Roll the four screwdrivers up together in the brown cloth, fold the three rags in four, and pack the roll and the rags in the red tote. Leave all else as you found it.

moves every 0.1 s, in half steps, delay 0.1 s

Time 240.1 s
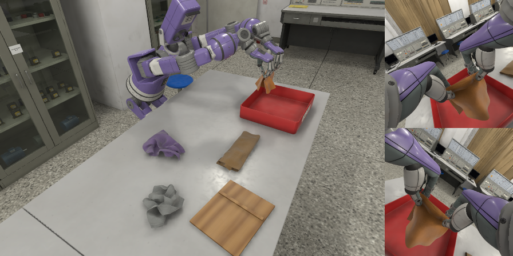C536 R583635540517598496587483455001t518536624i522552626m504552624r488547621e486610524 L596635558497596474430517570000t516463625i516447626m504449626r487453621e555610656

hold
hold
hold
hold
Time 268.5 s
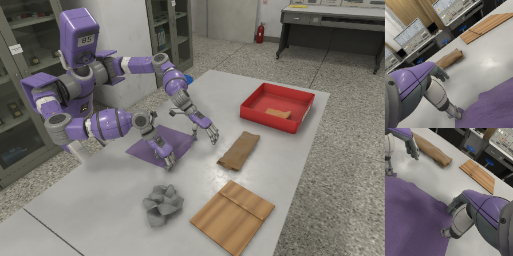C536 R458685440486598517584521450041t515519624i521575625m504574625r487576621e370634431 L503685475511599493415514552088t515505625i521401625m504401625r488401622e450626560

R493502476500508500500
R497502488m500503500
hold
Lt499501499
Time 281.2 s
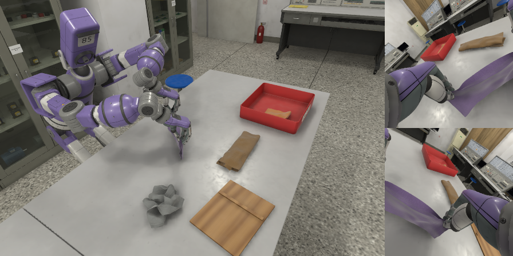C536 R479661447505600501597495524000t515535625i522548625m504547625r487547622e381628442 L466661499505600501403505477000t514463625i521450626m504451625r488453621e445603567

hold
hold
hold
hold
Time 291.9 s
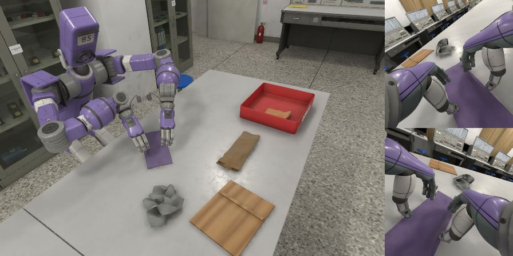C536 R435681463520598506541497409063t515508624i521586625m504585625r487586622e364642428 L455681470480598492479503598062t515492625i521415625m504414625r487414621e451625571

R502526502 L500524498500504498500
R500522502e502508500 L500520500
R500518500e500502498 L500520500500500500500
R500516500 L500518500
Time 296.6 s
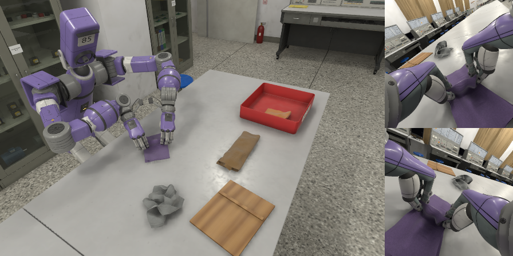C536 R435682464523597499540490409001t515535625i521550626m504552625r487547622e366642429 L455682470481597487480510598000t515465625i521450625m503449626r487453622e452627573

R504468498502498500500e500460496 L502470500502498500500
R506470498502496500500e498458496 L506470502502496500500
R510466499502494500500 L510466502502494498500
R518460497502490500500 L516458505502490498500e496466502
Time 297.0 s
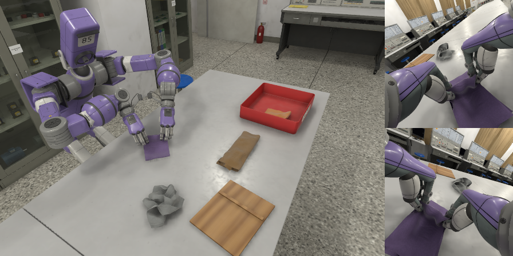C536 R436676463523597501541491409001t515535625i521550626m504552625r487547622e366635429 L455676470481597487479509597000t515465625i521450625m503449626r487453622e452625573

R526452497502484500500 L522454507502486498500
R532448496504482498500 L526448507502482498500
R534448496504480498500 L528450509504480498500
R536450496504480498500 L530450507504480498500
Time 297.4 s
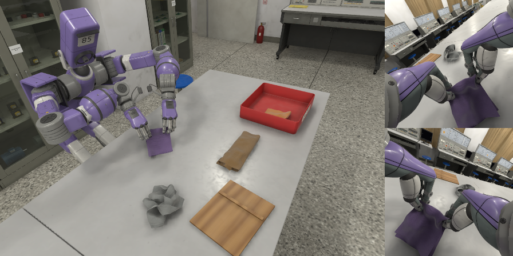C536 R441667463523597505550493413001t515535625i521550626m504552625r487547622e365631428 L459667471484598487470507595000t515465625i521450625m503449626r487453622e451618574

R536450496504480498500 L530450507504480496500m501509496
R538450496504480496500e500476502 L532450508504480496500
R542454494504480496500e502486502 L534454508504478496500
R548458492504478496500e510496506 L540458508504476496500i498517492
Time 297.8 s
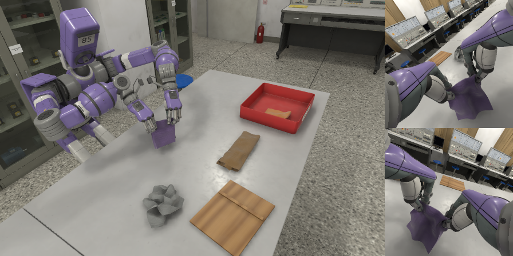C536 R449656462523597511561495421001t516535625i521550626m504552625r487547622e365626429 L466656473488598488457506590000t515465625i521450625m503449626r487453622e449611575

R555464491506476498500 L544462506504476496500m502510495
R561466491506474496500 L548464504504476496500e489472485
R563466491504474496500 L550466505504476496500m501510495e489474481
R563468491504476496500 L550468505506476496500e487474477
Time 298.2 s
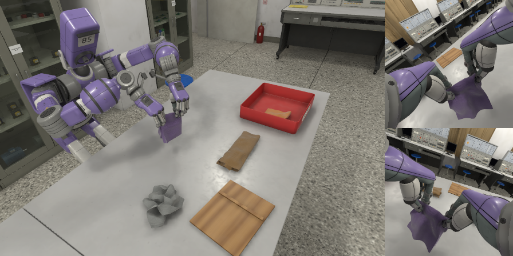C536 R461647461521596520575496434001t516535625i521550626m504551625r487547622e370625432 L476647475492599489440504580000t515464625i521450626m505449626r487453622e446604572

R562470493506476496500 L548470504504476494500e491482476
R560472493506476496500 L546470504504476494500e491484474
R550474493504480496500 L540474504504478496500e489486479
R536480496502486496500 L528480501502484498500
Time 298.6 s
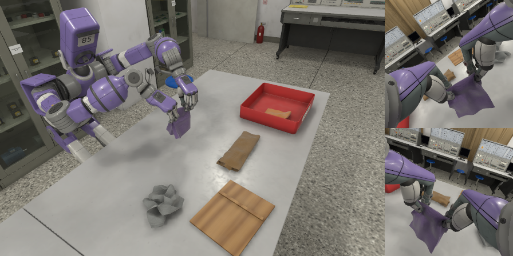C536 R472642460519595526585498447001t516535625i521550626m504551625r487547622e375623436 L485642476496600491429504570000t514464625i521450626m504449626r487453622e445602568

R522488497500492496500 L516490501502492498500
L508496500
hold
R500500500
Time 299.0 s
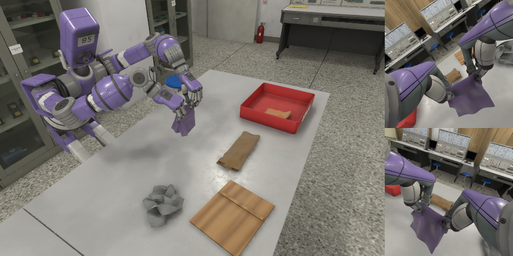C536 R478639459519594528588496453001t516535625i521550626m504551625r487547622e378623440 L489639476498600493424503565000t514464625i521450626m504449626r487453622e444600565

hold
hold
hold
hold
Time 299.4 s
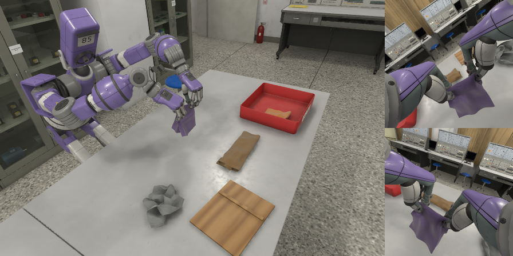C536 R478639459519594528588496453001t516535625i521550626m504551625r487547622e378623440 L489639476498600493424503565000t514464625i521450626m504449626r487453622e444600565

hold
L500500502500498500500
hold
hold
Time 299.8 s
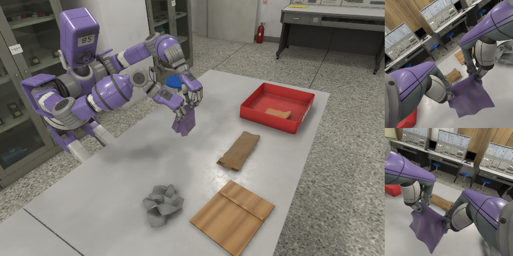C536 R478639459519594528588496453001t516535625i521550626m504551625r487547622e378623440 L489639476498600493424503565000t514464625i521450626m504449626r487453622e444600565

L500500500
hold
hold
hold
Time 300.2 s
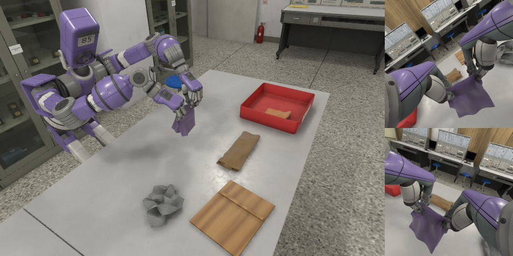C536 R478639459519594528588496453001t516535625i521550626m504551625r487547622e378623440 L489639476498600493424503564000t514464625i521450626m504449626r487453622e444600565

hold
hold
B501502500
B502505500
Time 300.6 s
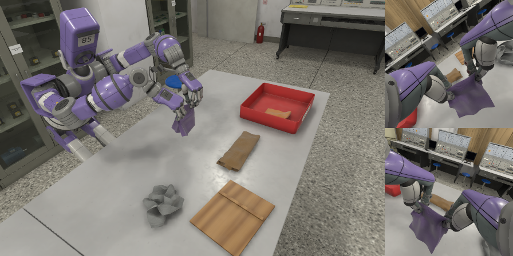C536 R478639459519594528588496453001t516535625i521550626m504551625r487547622e379623440 L489639476498600493424503564000t514464625i521450626m504449626r487453622e444600565

B503508500
B503511500
B504513500
B505515500
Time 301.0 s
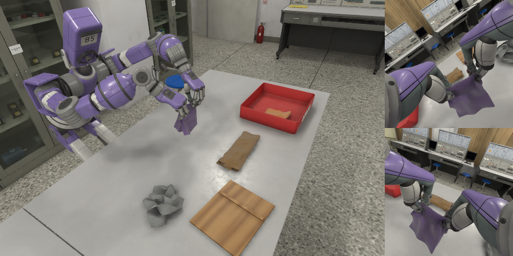C536 R481639461519594528588496453001t516535625i521550626m504551625r487547622e381623442 L492639478498600493424503564000t514464625i521450626m504449626r487453622e446600567

B506517500
B507520500
B508522500
B509525500
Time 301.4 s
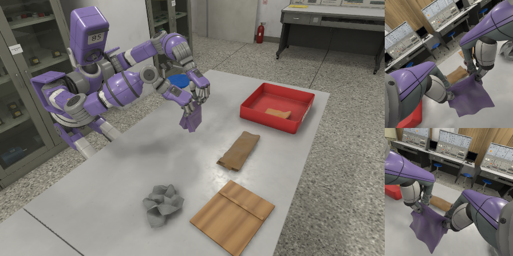C536 R487639467519594528588496453001t516535625i521550626m504551625r487547622e386623446 L498639483498600493424503564000t514464625i521450626m504449626r487453622e452600572

B509527500
B510529499
B511530499
B512533500
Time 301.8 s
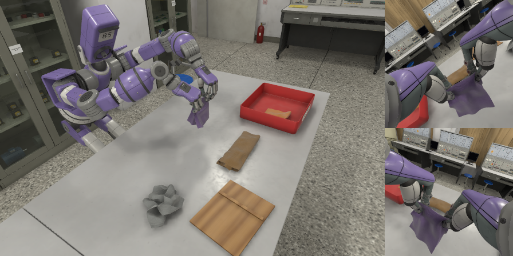C536 R496639474519594528588496452001t516535625i521550626m504551625r487547622e395623454 L507639491498600493424503564000t514464625i521450626m504449626r487453622e461600579

B512534500
B512536500
B512537500
B513539500
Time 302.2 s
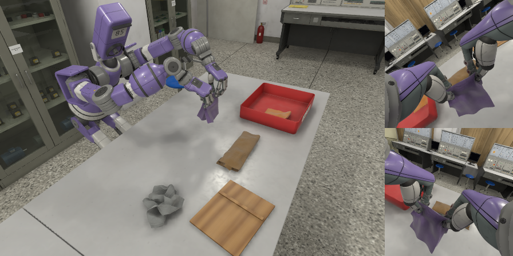C536 R507639484519594528588496452001t516535625i521550626m504551625r487547622e407623463 L519639500498600493424503564000t514464625i521450626m504449626r487453622e472600588

B514540500
B514540500
B514541499
B514541499
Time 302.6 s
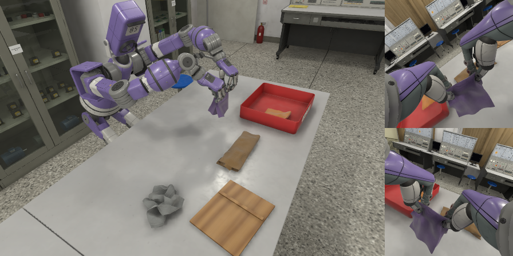C536 R521639495519594528588496452001t516535625i521550626m504551625r487547622e420623474 L533639512498600493424503564000t514464625i521450626m504449626r487453622e486600599

B515542500
B515541500
B515542500
B514542500
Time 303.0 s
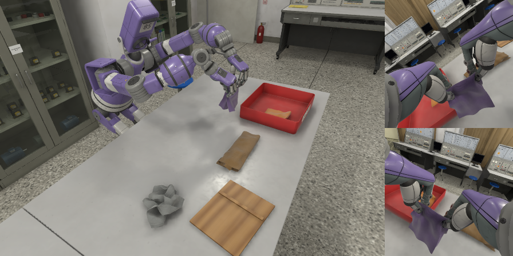C536 R535639506519594528588496452001t516535625i521550626m504551625r487547622e434623486 L547639523498600493424503565000t514464625i521450626m504449626r487453622e500600611

B514542500
B515542499
B515541499
B514540500
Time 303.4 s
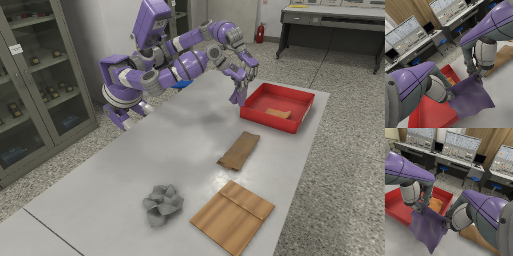C536 R549639518519594528588496452001t516535625i521550626m504551625r487547622e448623497 L561639535498600493424503565000t514464625i521450626m504449626r487453622e514600622

B513539500
B513538500
B513537500
B512535500
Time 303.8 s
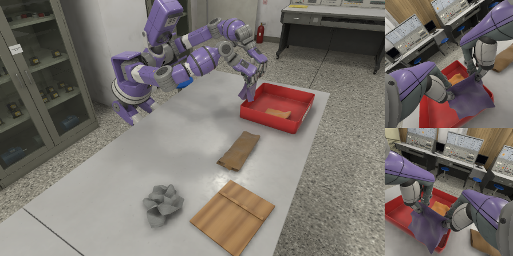C536 R562639529519594528588496452001t516535625i521550626m504551625r487547622e461623508 L574639546498600492424503565000t514464625i521450626m504449626r487453622e527600633

B512535500
B511532500
B511531500
B510529499
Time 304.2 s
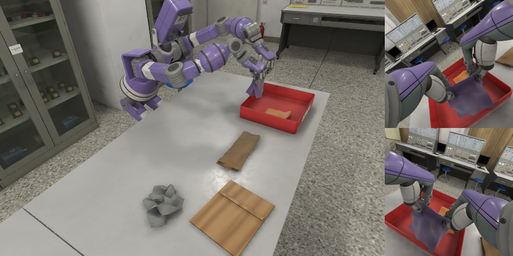C536 R575639539519594528588496452001t516535625i521550626m504551625r487547622e476623520 L587639556498600493424503565000t514464625i521450626m504449626r487453622e542600645

B509527499
B508524500
B508522500
B507520500
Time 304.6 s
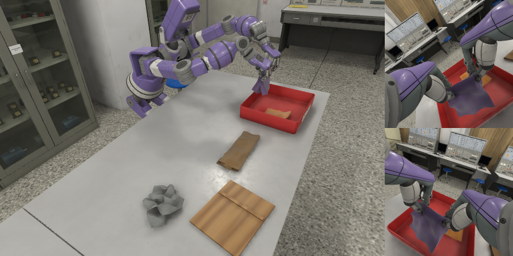C536 R583639545519594528588496452001t516535625i521550626m504551625r487547622e482623525 L594639562498600493424503565000t514464625i521450626m504449626r487453622e548600650

B506518500
B505516500
B505513500
B504510500
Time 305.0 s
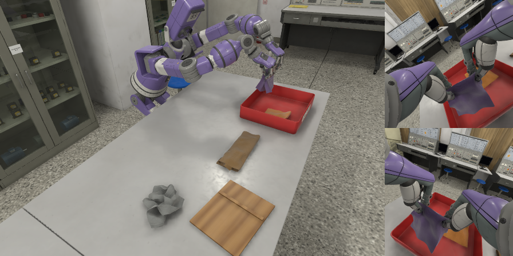C536 R589639550519594528588496452001t516535625i521550626m504551625r487547622e489623531 L600639567498600492424503565000t514464625i521450626m504449626r487453622e556600657

B503507500
B501505500
hold
hold
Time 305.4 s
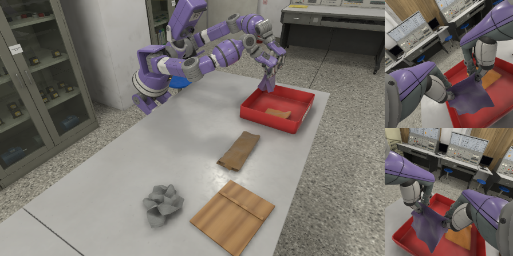C536 R591639552519594528588496452001t516535625i521550626m504551625r487547622e491623533 L602639569498600493424503565000t514464625i521450626m504449626r487453622e557600658

hold
hold
hold
hold
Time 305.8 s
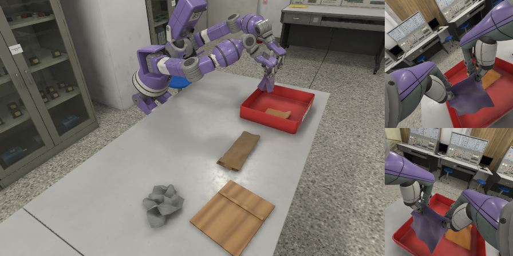C536 R591639552519594528588496452001t516535625i521550626m504551625r487547622e491623533 L602639569498600493424503565000t514464625i521450626m504449626r487453622e557600658

hold
hold
hold
hold
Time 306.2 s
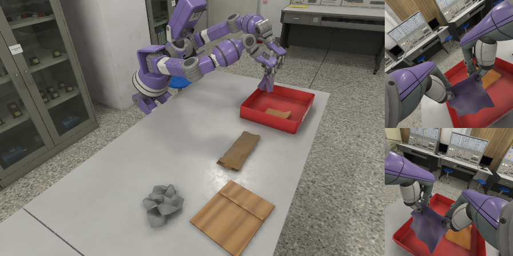C536 R591639552519594528588496452001t516535625i521550626m504551625r487547622e491623533 L602639569498600493424503565000t514464625i521450626m504449626r487453622e557600658

hold
hold
hold
hold
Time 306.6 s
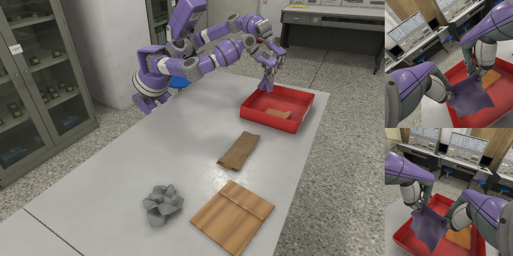C536 R591639552519594528588496452001t516535625i521550626m504551625r487547622e491623533 L602639569498600493424503565000t514464625i521450626m504449626r487453622e557600658

hold
hold
hold
hold
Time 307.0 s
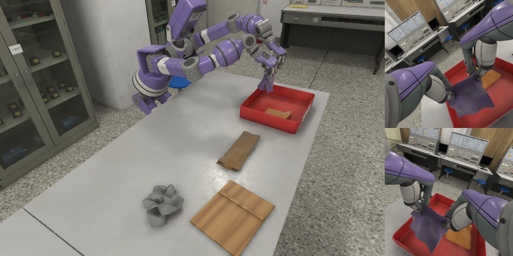C536 R591639552519594528588496452001t516535625i521550626m504551625r487547622e491623533 L602639569498600493424503565000t514464625i521450626m504449626r487453622e557600658

hold
hold
hold
R502510502 L502512502
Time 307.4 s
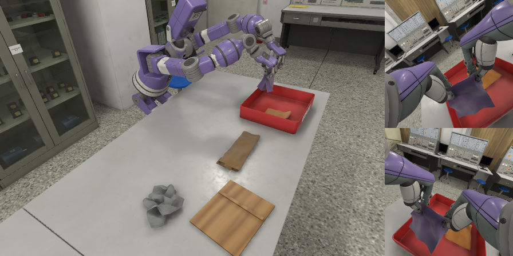C536 R591639552519594528588496452001t516535625i521550626m504551625r487547622e491623533 L602639569498600493424503565000t514464625i521450626m504449626r487453622e557600658

R506524504498498502500 L506524504500502500500
R510542506496496502500 L510542506500504500500
R512552509494494504500 L512552509500504500500
R514558509494494504500 L512560509500504500500
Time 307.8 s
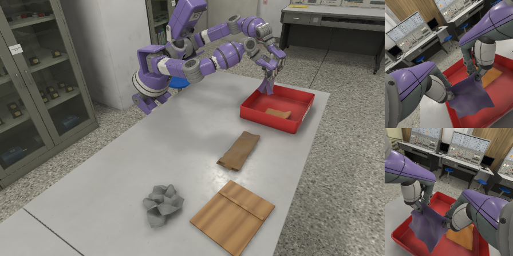C536 R592647553517595526589496454001t516535625i521550626m504551625r487547622e492626534 L604646570498600493425503566000t514464625i521450626m504449626r487453622e559604660

R514556509494494504500 L514558509500504500500
R512550507 L512550507500504500500e508520506
R510542501 L510542502e506516500
R508536496498498500500 L508534498500502500500e504516500
